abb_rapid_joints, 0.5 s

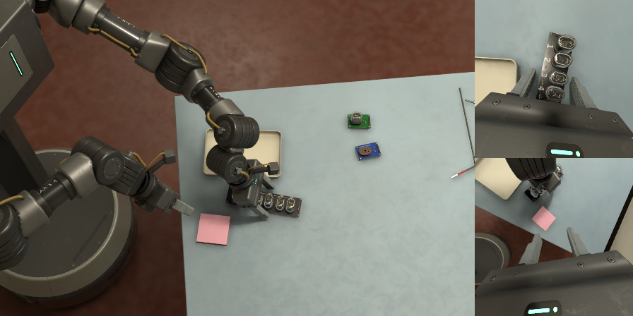R joints 108 9 -100 94 -64 -8 95, 608 13 215, 44 27 -86, 89 -22 39, 50. L joints 65 11 -48 53 -71 -62 -59, 735 193 21, 45 16 -88, 33 -94 0, 68. Torso joints 737. Camera 1062 -454 1783, -23 36 -90, 86 51 -1
T_ROB_R: MoveAbsJ [108.2,9.2,-99.8,94.2,-63.6,-8.1,95.4], vmax, fine, tool0;
T_ROB_R: g_MoveTo 50.3;
T_ROB_L: MoveAbsJ [65.0,10.9,-48.4,52.6,-70.8,-61.8,-59.4], vmax, fine, tool0;
T_ROB_L: g_MoveTo 68.1;
Set_torso [737.3];

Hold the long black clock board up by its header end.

T_ROB_L: MoveAbsJ [72.0,5.8,-53.8,28.4,-51.8,-49.7,-80.6], vmax, fine, tool0;
